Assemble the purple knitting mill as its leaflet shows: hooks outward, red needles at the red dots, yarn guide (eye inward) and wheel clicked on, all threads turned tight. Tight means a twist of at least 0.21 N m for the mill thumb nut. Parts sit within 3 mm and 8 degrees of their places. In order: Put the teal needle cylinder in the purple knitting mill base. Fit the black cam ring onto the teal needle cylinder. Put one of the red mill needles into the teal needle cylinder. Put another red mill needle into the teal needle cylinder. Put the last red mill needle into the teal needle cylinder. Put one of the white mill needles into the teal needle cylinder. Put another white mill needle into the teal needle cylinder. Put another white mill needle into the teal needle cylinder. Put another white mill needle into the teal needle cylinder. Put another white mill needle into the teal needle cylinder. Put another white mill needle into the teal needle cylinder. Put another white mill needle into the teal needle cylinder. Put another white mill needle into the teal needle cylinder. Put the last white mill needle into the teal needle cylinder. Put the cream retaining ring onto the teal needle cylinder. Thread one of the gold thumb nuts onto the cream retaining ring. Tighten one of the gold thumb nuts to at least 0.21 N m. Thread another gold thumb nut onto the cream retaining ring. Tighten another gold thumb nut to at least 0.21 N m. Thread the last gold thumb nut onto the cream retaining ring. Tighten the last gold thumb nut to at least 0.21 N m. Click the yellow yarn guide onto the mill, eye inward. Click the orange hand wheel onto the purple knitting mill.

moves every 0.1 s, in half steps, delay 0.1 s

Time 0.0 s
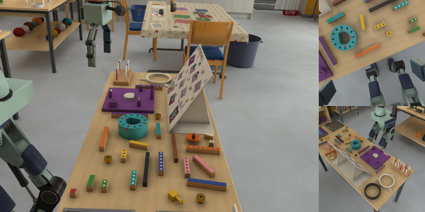C528 R456586495501600500484500401138e370501499

hold
R503496504500488500500
R509490509500470500500
R520514519500454500500
R531556530500444500500
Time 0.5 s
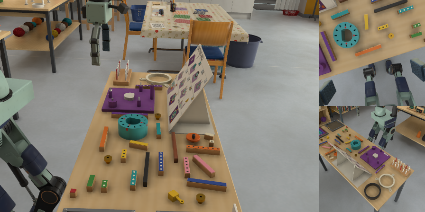C528 R459588498501600500510500400138e372501499

R538588537500442500500
R538598539500446500500
R536598537500448500500
R536596537500448498500
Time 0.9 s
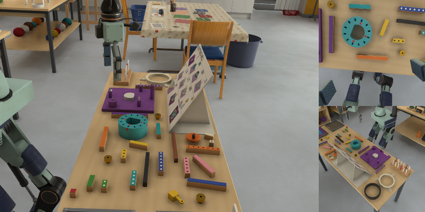C528 R466606505500600500544500410138e385505503

R538600537500446498500
R538598537500448498500
R538596535500448498500
R536598537500448498500
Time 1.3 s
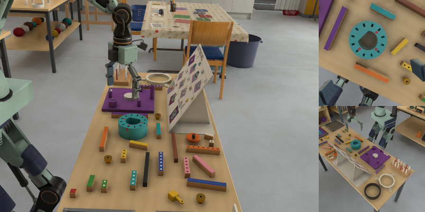C528 R474628513500600500576500435138e400512506

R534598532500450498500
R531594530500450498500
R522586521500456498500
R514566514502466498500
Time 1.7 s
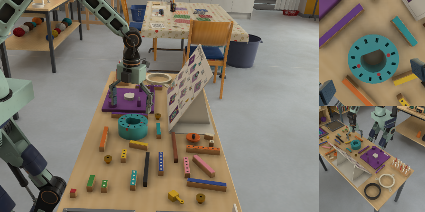C528 R481650519500600499595500470138e414522508

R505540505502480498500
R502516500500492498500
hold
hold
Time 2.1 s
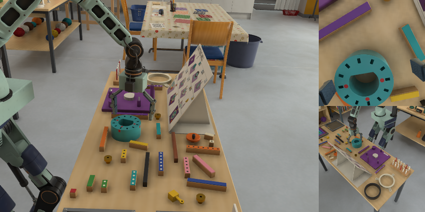C528 R482653520500600500597500476138e417525507

R498500498500504500500
R487500492500516500500
R475498487500528500500
R470496482500532500500
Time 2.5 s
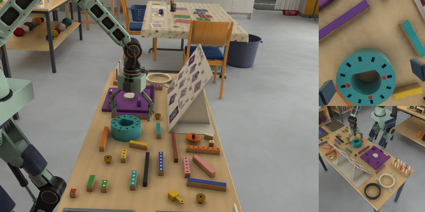C528 R479653518500600500594500466138e416524507

R472496482500530500500
R483498490500518500500
hold
hold
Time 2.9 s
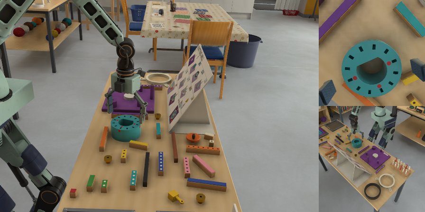C528 R475653516501600500588499452138e413521507

hold
R500520500e511510511
R502538500e521520513
R502544500
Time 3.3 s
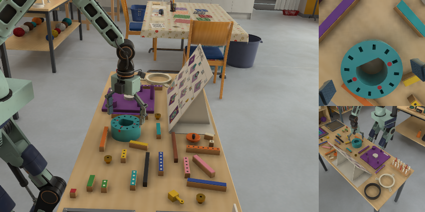C528 R475657516500600500588500453138e415523509

R500538498
R500524500
hold
R500498500
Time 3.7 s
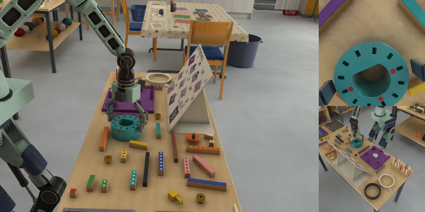C528 R475663516500600500588500453138e418526509

R500498500500500500460
R500500500500502500460
R500500500500500500460
R500500500500500500460
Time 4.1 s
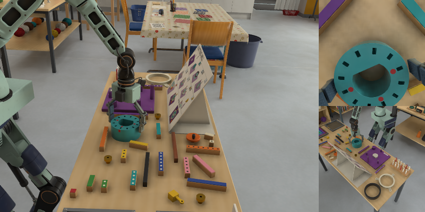C528 R475662516500600500588500453119e418526509

R500500500500500500460
R500500500500500500490
R500500500500500500490
R500500500500500500490
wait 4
R500478500500504500500
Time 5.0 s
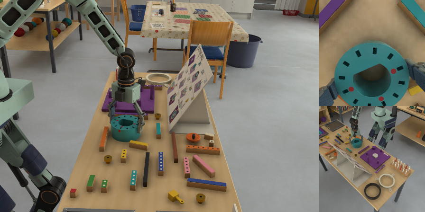C528 R475662516500600500588500452119e418526509

R499454506500510500500
R500440532500524500500
R500438563498538500500
R500446587498544500500
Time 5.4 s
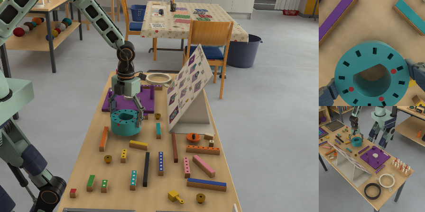C528 R475653520500600500581500441119e412521513

R498458600500544500500
R497470604500544500500
R497476606500544500500
R497480608500544498500
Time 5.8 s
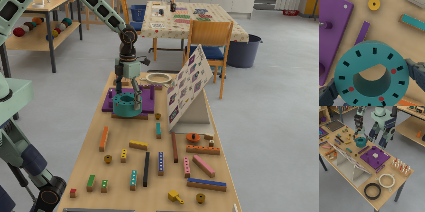C528 R474644545500600499553499415119e408521525

R499484607500542498500
R499490607500542498500
R499494609500542498500
R497500608500542498500
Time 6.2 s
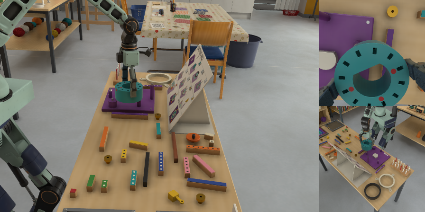C528 R474642568500600499523499403119e406526537

R497508604502544498500
R499522595502546498500
R499536578500542498500
R499544542500528498500e503540541
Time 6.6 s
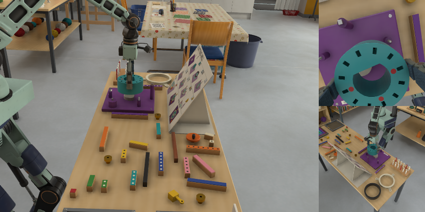C528 R473645587500600499494499400119e406536550

R500544514502516498500
R500526498
R500508498
hold
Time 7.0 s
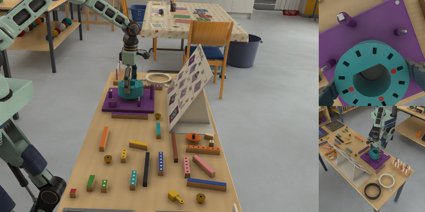C528 R473653590501600499483499401119e407540553

hold
R498498498
R496500498502500502500
R496502500
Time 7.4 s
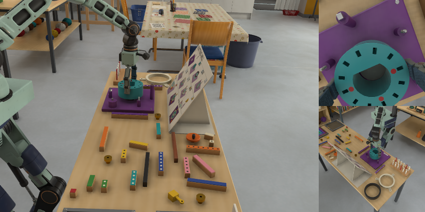C528 R473653590500600500484500401119e407539552

R498504500
R498508500
R500512500
R500514498
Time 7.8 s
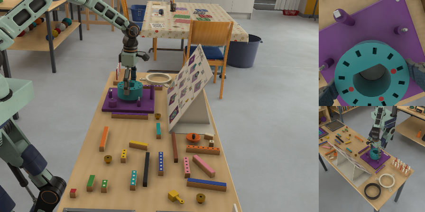C528 R472655590500600500484500401119e407540553

R500514500
R500512500
R500510500
hold
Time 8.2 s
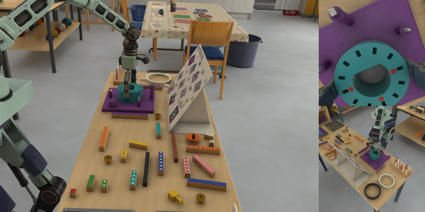C528 R472658590500600500484500401119e408542553

hold
R500502500498500500519
hold
hold
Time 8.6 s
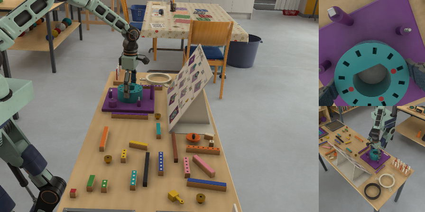C528 R472658590500600500484500401125e408542553

hold
hold
hold
R500486500
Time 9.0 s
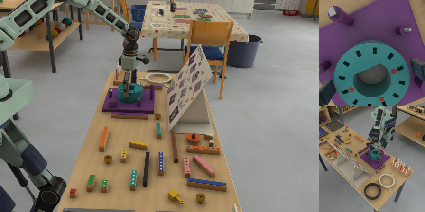C528 R472658590500600500484500401138e408542553

R500462500
R500444500
R500442500
R500458500500500500500
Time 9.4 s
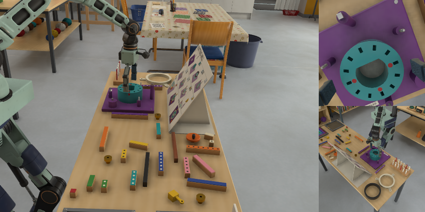C528 R472647590500600500484500401138e406537551

R500480500
hold
hold
hold
B500502500
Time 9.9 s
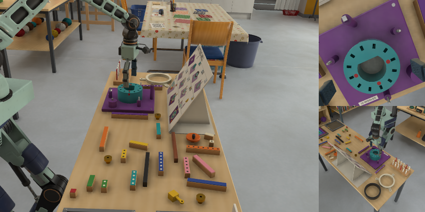C528 R472645590500600500484500401138e405536550

B501505501
B502508502
B503512503
B504515504
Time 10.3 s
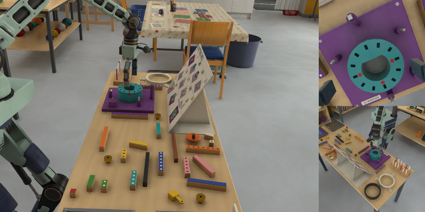C528 R473645595500600500484500401138e406536554

B504519505
B505522506
B506524506
B507527507
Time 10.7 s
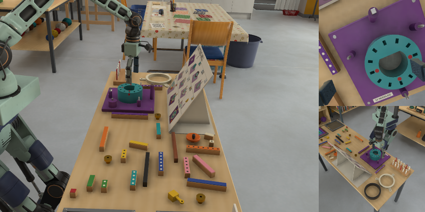C528 R476645606500600500486500401138e409536563

B507529508
B507532508
B507534509
B508535509
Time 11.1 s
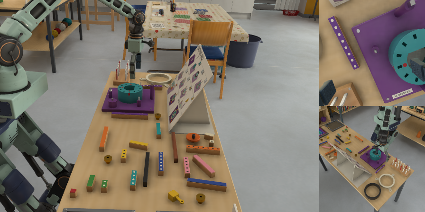C528 R478645621500600500488500401138e412536578

B509537510
B509538510
B508539510
B508539509
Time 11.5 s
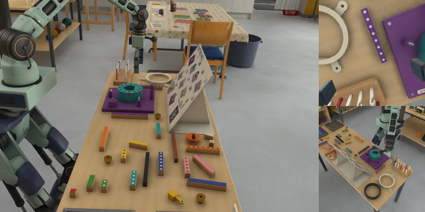C528 R481645643500600500492500400138e416536595

B509539510
B509538510
B509538510
B509538510
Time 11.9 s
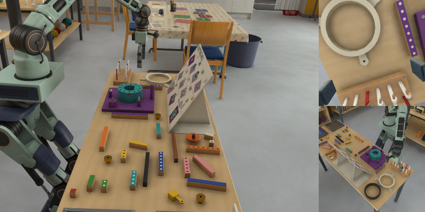C528 R482645660500600500494500400138e420536613

B509537510
B508535509
B507533508
B507532508
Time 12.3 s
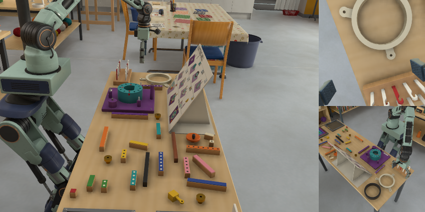C528 R484645678500600500497500400138e422536630

B507530508
B507528507
B506524506
B505521505
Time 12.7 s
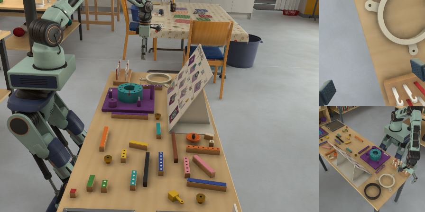C528 R485646693500600500499500400138e424536643

B504518505
B503515504
B503512503
B502508502
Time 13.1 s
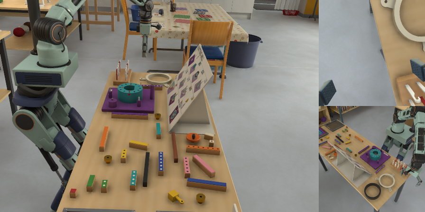C528 R485645701500600500500500400138e425536651

B501505501
hold
hold
hold
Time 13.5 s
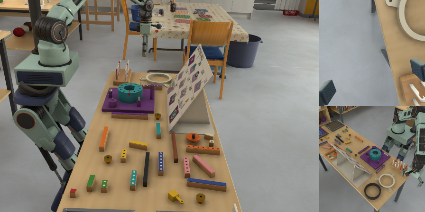C528 R485645702500600500501500400138e425536652

R514482488500498500500
R529468473500494500500
R550476454500492500500
R566498437500492500500
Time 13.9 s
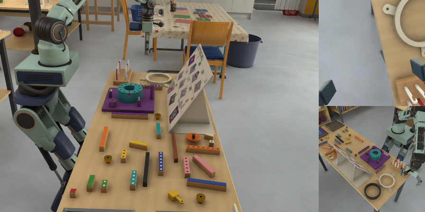C528 R491641697500600500504500400138e428534648

R575514431500492500500
R575520431500492500500
R575522432500492500500
R575522431500492500500
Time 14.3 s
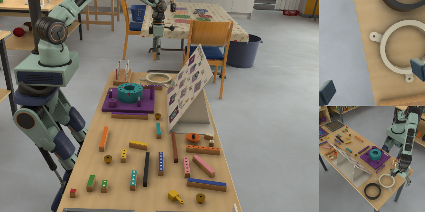C528 R507645682500600500510500401138e438538643

R573520432500494500500
R573520432500494500500
R575522431500492498500
R575524431500492498500
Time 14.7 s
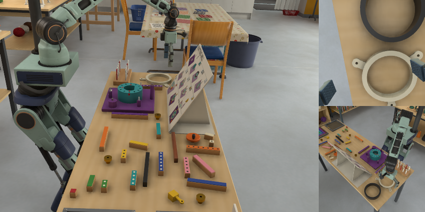C528 R524649667500600500516500401138e450545636

R570528436500494500500
R564536441500494500500
R545544459500494498500
R527542477500494498500
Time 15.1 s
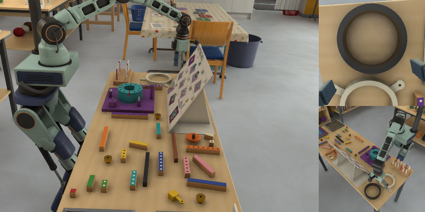C528 R537657655499600500521500402138e459555630

R511528491
hold
hold
hold
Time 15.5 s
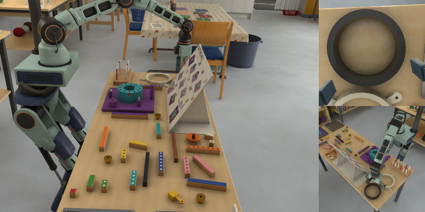C528 R538660654500600500522500403138e461558629

R502518498
R504536498
R506550499
R508546501
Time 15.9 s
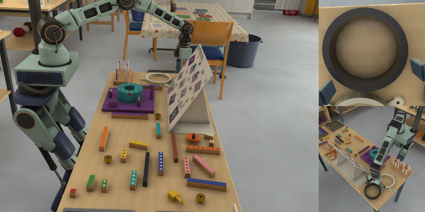C528 R539667653500600500522500403138e462562629

R516530504
R519510506
R514500504
R506500501
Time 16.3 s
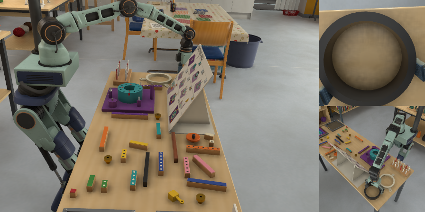C528 R542671654500600500522500402138e465569629

hold
R500500500500500498490
hold
hold
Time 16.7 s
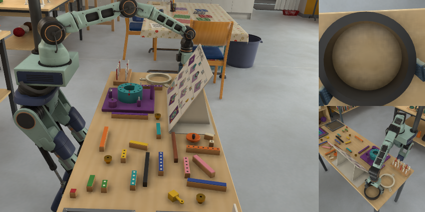C528 R543671654501600500522500402138e464568629

hold
hold
hold
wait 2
R500480500
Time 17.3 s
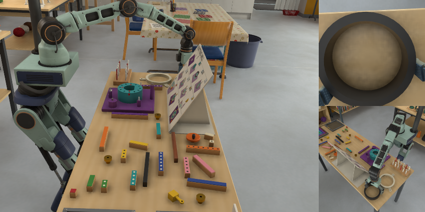C528 R543671654501600500522500402137e464568629

R494458499
R469440492500498502500
R438442482e457402505
R416454478
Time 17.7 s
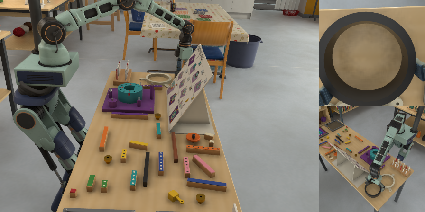C528 R534659652500600500523500403137e459554629

R404468474498500502500
R403480472498500504500
R405482470
R405482466500498504500
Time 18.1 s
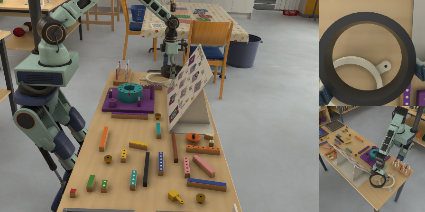C528 R513655645500600500523500403137e446534628

R406480460500498504500
R409480453
R414480447498500504500
R419480440
